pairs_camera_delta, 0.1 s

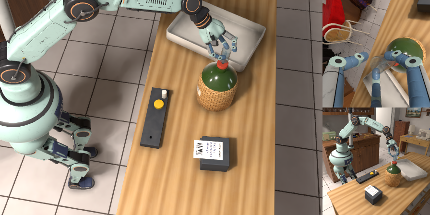R 246 -211 1309, 63 55 55, -70 9 71, 37, tips 0 -26 146, 24 13 146, -23 13 147. Base. Camera 1381, 0 -49 -87

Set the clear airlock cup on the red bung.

position x=+0 y=+5 z=+10 grip=-15 thumb thumb_x=+0 thumb_y=+0 thumb_z=+0 index index_x=-9 index_y=-2 index_z=-2 middle middle_x=+7 middle_y=-1 middle_z=-2 | base forward=+0 left=+0 turn_left=+0.0
